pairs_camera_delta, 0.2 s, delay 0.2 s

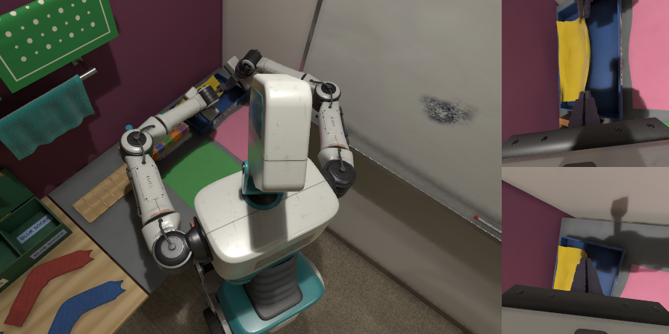R -100 -350 1385, -41 13 90, 67 72 19, 2. L -226 -223 1295, -32 3 95, 71 66 22, 2. Base. Camera 1799, 8 -53 -85

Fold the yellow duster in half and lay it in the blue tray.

R: position x=+17 y=+18 z=+3 rotation rx=-6.0 ry=+4.9 rz=-2.5 grip=-1 | L: position x=+18 y=+19 z=+3 rotation rx=-6.2 ry=+4.9 rz=-1.5 grip=-2 | base forward=+0 left=+0 turn_left=+0.0
